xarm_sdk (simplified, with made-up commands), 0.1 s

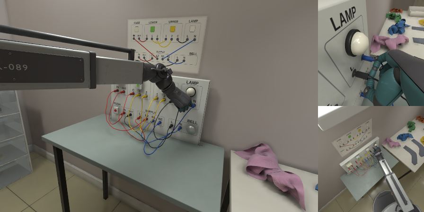R 830 -55 979, 53 30 -79, 32 -94 -14, 0, tips 18 39 103, 22 53 102, 6 33 81, -8 30 73, -16 31 64. Base. Camera 239 -446 1191, 70 65 -29, 70 -71 8
arm.set_servo_cartesian([829.8, -55.4, 979.5, -170.2, -36.3, 13.0])
arm.set_gripper_position(0)
arm.move_thumb(18.1, 38.6, 103.3)
arm.move_index(22.1, 53.4, 102.3)
arm.move_middle(6.2, 33.2, 80.7)
arm.move_ring(-8.3, 29.9, 73.2)
arm.move_little(-16.3, 30.9, 63.9)
base.move(0.0, 0.0, 0.0)

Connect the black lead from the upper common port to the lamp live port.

arm.set_servo_cartesian([835.1, -50.6, 981.2, -170.3, -36.4, 13.3])
arm.move_thumb(18.1, 46.5, 99.3)
arm.move_index(21.1, 46.4, 98.3)
arm.move_middle(7.2, 32.2, 76.7)
arm.move_ring(-8.3, 28.9, 69.2)
arm.move_little(-16.3, 29.9, 59.9)
base.move(-0.1, 0.0, 0.0)
